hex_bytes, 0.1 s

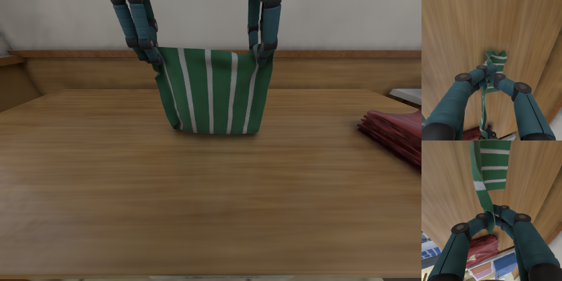R 99 41 318, 20 93 32, -3 -32 95, 0, tips 0 -4 146, 12 3 147, -12 6 146. L -113 41 321, 0 95 31, 0 -31 95, 0, tips 0 -1 142, 12 1 146, -12 -9 144. Base. Head 0 38. Camera 1059, 0 62 79, 100 0 0

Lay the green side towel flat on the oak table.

80C7618338118017FAFFF8008008008008008008008008008037618388147F67FCFEF800800800800800800800800800800800800800800
